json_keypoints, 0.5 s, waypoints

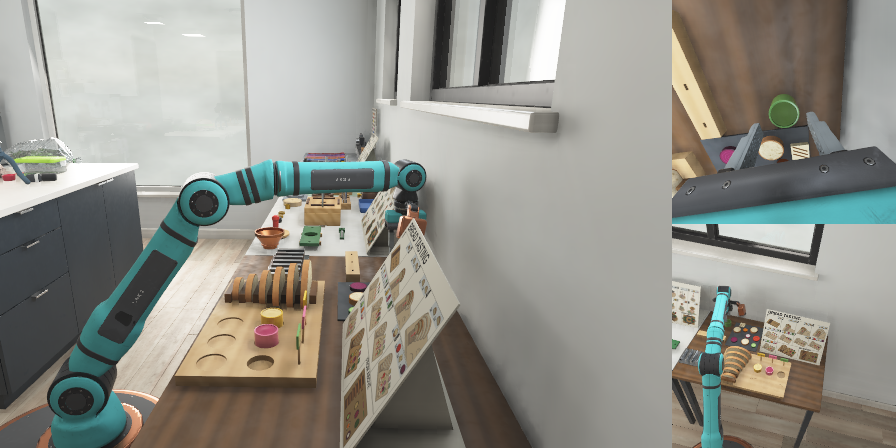R 945 -103 83, 0 -1 -100, 96 -28 0, 62. Base. Camera 318 -1196 520, 34 90 -27, 94 -35 1
{"arm": {"points": [945.7, -102.7, 203.4, 906.2, -91.7, 83.4, 984.7, -115.0, 83.3]}, "base": [0.0, 0.0, 0.000]}

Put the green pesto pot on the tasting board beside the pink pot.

{"arm": {"points": [945.5, -102.8, 148.7, 905.9, -91.7, 28.8, 984.5, -115.0, 28.7]}}
